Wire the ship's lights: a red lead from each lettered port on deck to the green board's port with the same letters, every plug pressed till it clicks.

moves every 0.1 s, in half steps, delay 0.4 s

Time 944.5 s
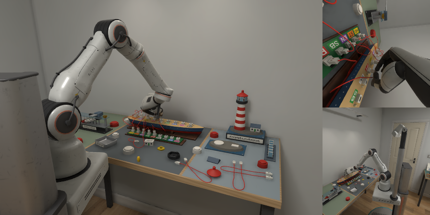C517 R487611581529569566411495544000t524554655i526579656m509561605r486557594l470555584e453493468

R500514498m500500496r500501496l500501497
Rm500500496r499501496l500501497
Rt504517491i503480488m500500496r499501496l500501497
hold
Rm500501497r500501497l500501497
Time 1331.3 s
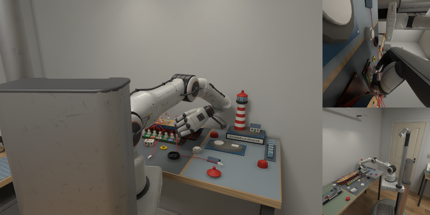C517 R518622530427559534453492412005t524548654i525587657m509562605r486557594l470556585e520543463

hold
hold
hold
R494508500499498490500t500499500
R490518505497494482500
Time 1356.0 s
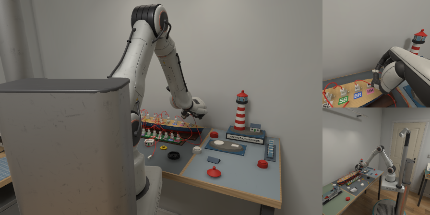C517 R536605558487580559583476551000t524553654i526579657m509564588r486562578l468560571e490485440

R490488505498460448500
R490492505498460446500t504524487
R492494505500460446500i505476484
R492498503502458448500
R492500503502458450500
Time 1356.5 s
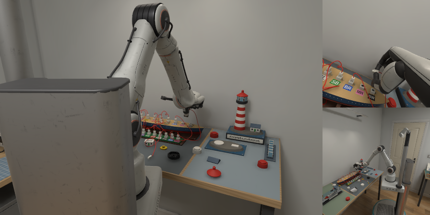C517 R536600560508584553537448577000t524553653i526579656m509564588r486561579l469560572e492485439

R492502503504458448500
R492506503506460447500
R492510503506460447500
R494514502506458449500
R494518500508458451500
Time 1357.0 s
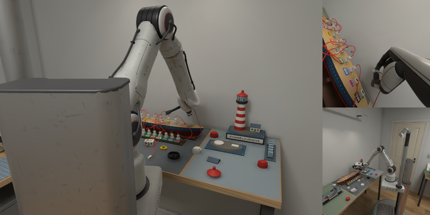C517 R534598562529575559475446580000t524553653i526579656m509564588r486561579l469560572e495487440

R496524502509462457500
R496528502507468465500
R498532500504478480500
R498534500501488492500
R500522500
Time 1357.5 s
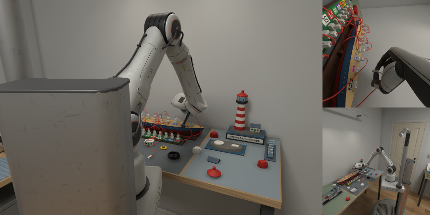C517 R533601564535554576425469558000t524553653i526579656m509564588r486561579l469560572e501492443

R500506498498500500500t504523488i505477486
Rt503519491i504481489m500500499r499501498l500500499
Rt503514494i503485492m500501497r499501497l500501498
R498500500502500500500t502511496i502488494m500501498r499501498
R498504500506496502500t502511495m501500500l501500500
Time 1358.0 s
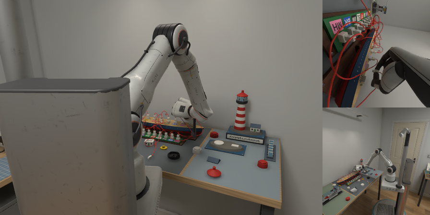C517 R532609565530545584411482541000t524553653i526579656m509564588r486561579l469560572e507499448

R498510500510492503500m500499502r500500501l501499501
R500510498508494503500t502513494i503486493l501499502
R498508496r500499501
R493502490m500500501
R491500483t502512495i502487493
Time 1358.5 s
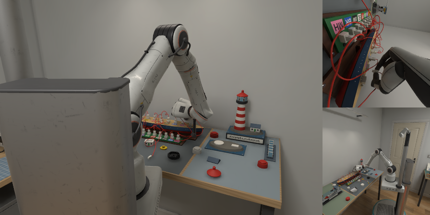C517 R532609566529544585410481540000t524553654i526579657m509565586r485562577l468561570e507500448

R490498479
R490498481
R493498488
R498498496
R500498500
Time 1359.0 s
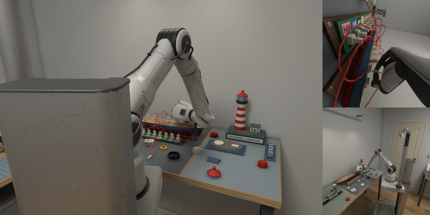C517 R531611564526542587410478537000t524553654i527579657m509564589r485561579l468560572e509502449

hold
hold
hold
R500500498
R500502498
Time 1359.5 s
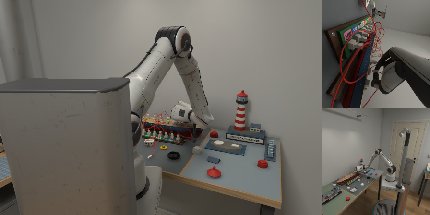C517 R529611562526542587410478537000t524553654i527579657m509564589r485561579l468560572e509501448

R500504498
hold
R498502498
R498504498
R500506498t503513494i502486492
Rt503516492i502483490
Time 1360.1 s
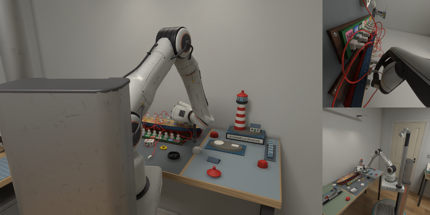C517 R529612562526542587410478537000t524553654i527579657m509564589r485561579l468560572e509501448

Rt504518491i503481489
R498504498t504521489i505479487
Rt505523488i505477485
Rt505525487i506475484
hold
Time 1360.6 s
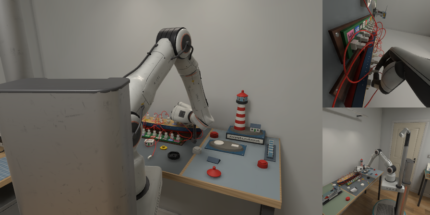C517 R529612562526542587410478537000t523553654i526579657m509564589r485561579l468560572e510502449

R498502498
R498502500
hold
R498504498
R498506496
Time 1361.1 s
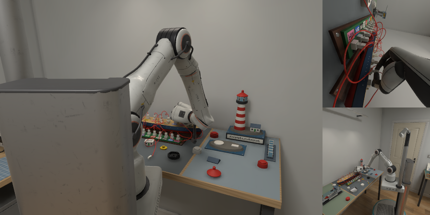C517 R529612562526542587410479537000t522554653i526579657m509564589r485561579l468560572e510502449

R498508496
hold
hold
hold
R498504498
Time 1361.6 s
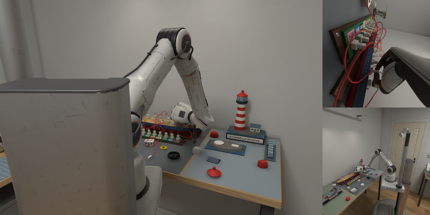C517 R529612562526542587410479537000t522554653i526579657m509564589r485561579l468560572e510502449

R498502498
R498502496
hold
R498506496
R498508496
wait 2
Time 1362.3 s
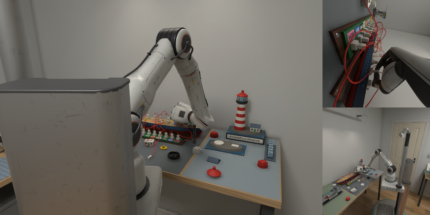C517 R529612562526542587410478537000t522554653i526579657m509564589r485561579l468560572e509502449

R500506498502500504500
R500504498505500508500
R498504496505500508500
R498504496505500508500
R498506496
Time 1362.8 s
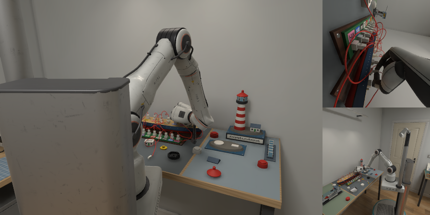C517 R529612562526542587410478537000t522554653i526579657m509564589r485561579l468560572e510502449

R498510496
R498512496
R498514496
hold
hold
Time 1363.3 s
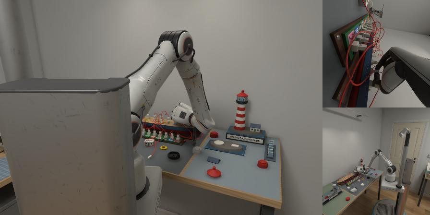C517 R529612562524540588411472537000t521554653i526579657m509564589r485561579l468560572e511504450

hold
R498506496
R498502498
R498500498
R500498498
